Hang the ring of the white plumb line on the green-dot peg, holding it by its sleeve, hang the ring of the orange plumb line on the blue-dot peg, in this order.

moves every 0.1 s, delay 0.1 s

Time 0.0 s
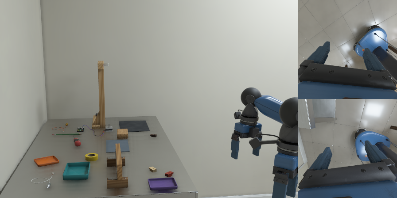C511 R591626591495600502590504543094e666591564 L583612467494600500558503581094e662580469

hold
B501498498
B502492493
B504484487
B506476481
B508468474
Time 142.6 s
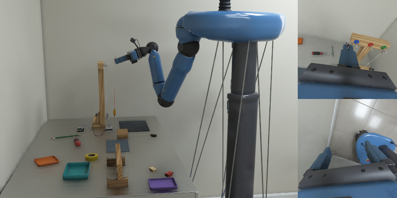C511 R649652874501600505559504419094e635618795 L449553802406534493491495599003e524605777

L494516514498500499500
L496513512
L497512511499500500500
L497510509498500499500
L498508506498500498500
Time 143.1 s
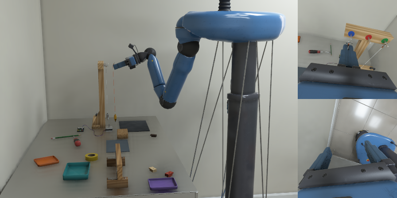C511 R649652873501600505559504419094e635618795 L447562810406534491490499599003e527606775

L499504503
hold
hold
hold
hold
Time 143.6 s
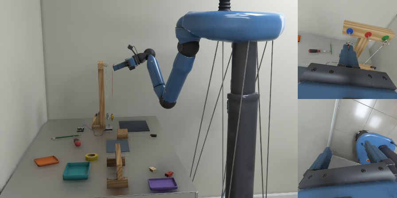C511 R649652873501600505559504419094e635618795 L446564811407535490490500599003e527606776

hold
hold
L499500500
hold
hold
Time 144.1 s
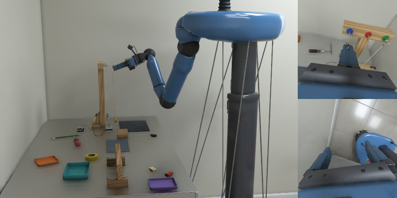C511 R649652873501600505559504419094e635618795 L446564811407535490490500599003e527606776

hold
hold
hold
hold
hold
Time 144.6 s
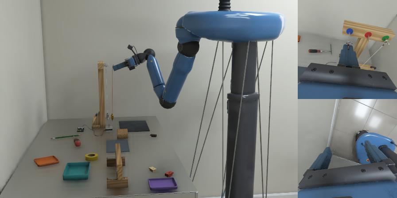C511 R649652873501600505559504419094e635618795 L446564811407535490490500599003e527606776

hold
hold
hold
hold
hold
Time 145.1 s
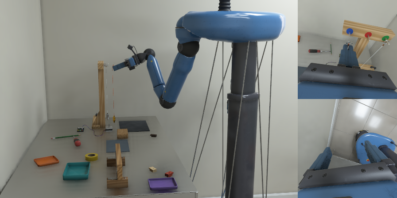C511 R649652873501600505559504419094e635618795 L446564811407535490490500599003e527606776

hold
hold
hold
hold
hold
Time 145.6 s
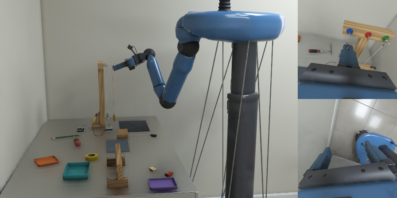C511 R649652873501600505559504419094e635618795 L446564811407535490490500599003e527606776

hold
hold
hold
hold
hold
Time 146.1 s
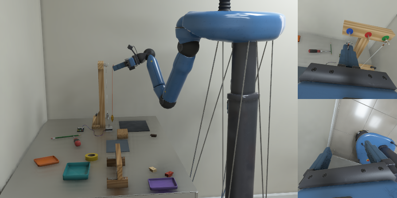C511 R649652873501600505559504419094e635618795 L446564811407535490490500599003e527606776

hold
hold
hold
hold
hold
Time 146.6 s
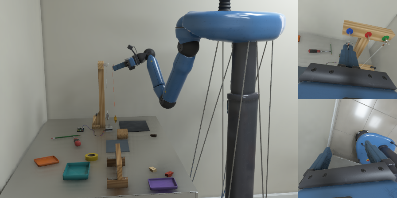C511 R649652873501600505559504419094e635618795 L446564811407535490490500599003e527606776

hold
hold
hold
hold
hold
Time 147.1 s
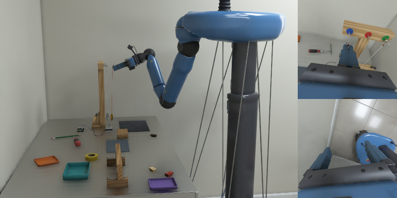C511 R649652873501600505559504419094e635618795 L446564811407535490490500599003e527606776

hold
hold
hold
hold
hold
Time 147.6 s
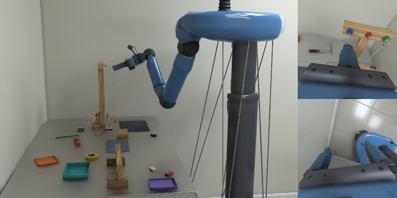C511 R649652873501600505559504419094e635618795 L446564811407535490490500599003e527606776

hold
hold
hold
hold
hold
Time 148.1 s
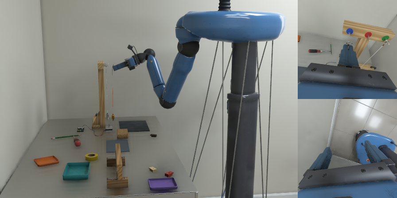C511 R649652873501600505559504419094e635618795 L446564811407535490490500599003e527606776

hold
hold
hold
hold
hold
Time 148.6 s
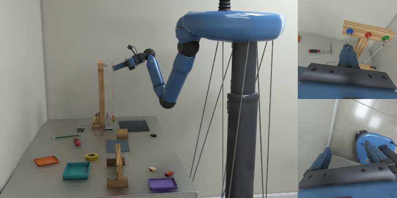C511 R649652873501600505559504419094e635618795 L446564811407535490490500599003e527606776

hold
hold
hold
hold
hold
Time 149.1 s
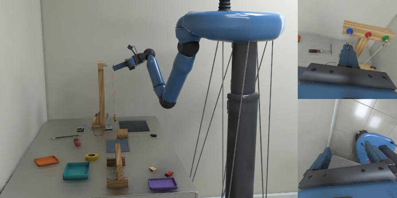C511 R649652873501600505559504419094e635618795 L446564811407535490490500599003e527606776

hold
hold
hold
hold
hold
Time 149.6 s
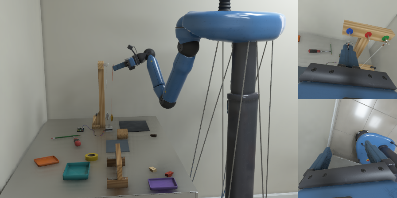C511 R649652873501600505559504419094e635618795 L446564811407535490490500599003e527606776

hold
hold
hold
hold
hold
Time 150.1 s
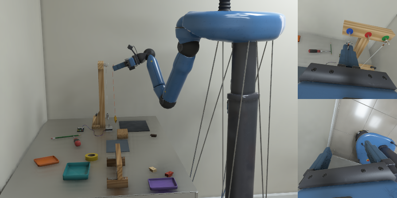C511 R649652873501600505559504419094e635618795 L446564811407535490490500599003e527606776

hold
hold
hold
hold
hold
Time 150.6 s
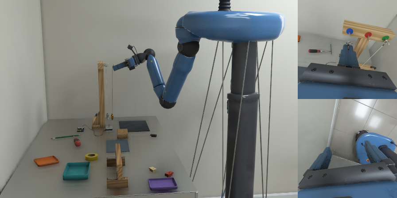C511 R649652873501600505559504419094e635618795 L446564811407535490490500599003e527606776

hold
hold
hold
hold
hold
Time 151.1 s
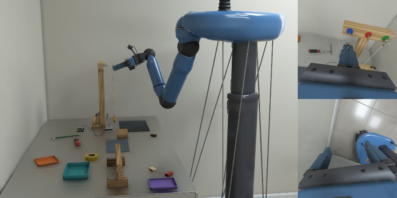C511 R649652873501600505559504419094e635618795 L446564811407535490490500599003e527606776

hold
hold
hold
hold
hold
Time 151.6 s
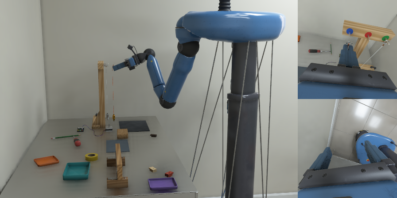C511 R649652873501600505559504419094e635618795 L446564811407535490490500599003e527606776

hold
hold
hold
hold
hold
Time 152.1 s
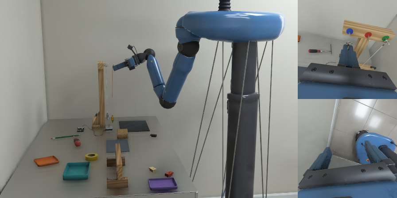C511 R649652873501600505559504419094e635618795 L446564811407535490490500599003e527606776

hold
hold
hold
hold
hold
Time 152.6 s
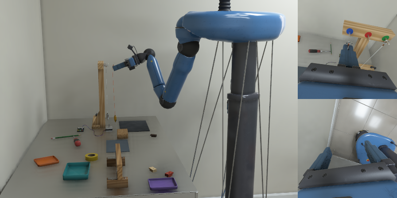C511 R649652873501600505559504419094e635618795 L446564811407535490490500599003e527606776

hold
hold
hold
hold
hold
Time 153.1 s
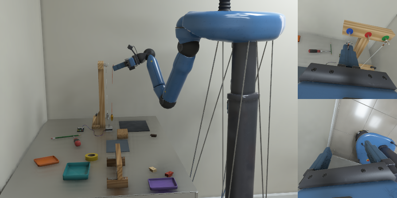C511 R649652873501600505559504419094e635618795 L446564811407535490490500599003e527606776

hold
hold
hold
hold
hold
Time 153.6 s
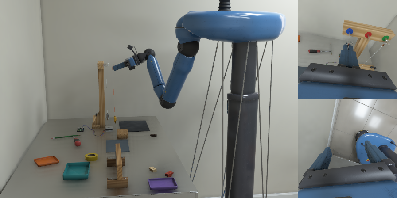C511 R649652873501600505559504419094e635618795 L446564811407535490490500599003e527606776

hold
hold
hold
hold
hold
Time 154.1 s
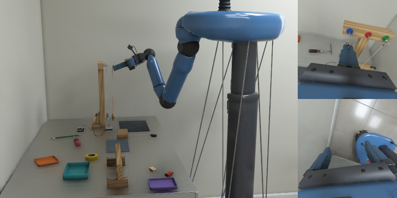C511 R649652873501600505559504419094e635618795 L446564811407535490490500599003e527606776

hold
hold
hold
hold
hold
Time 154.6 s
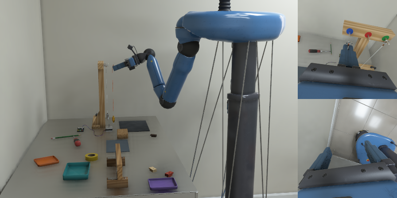C511 R649652873501600505559504419094e635618795 L446564811407535490490500599003e527606776

hold
hold
hold
hold
hold
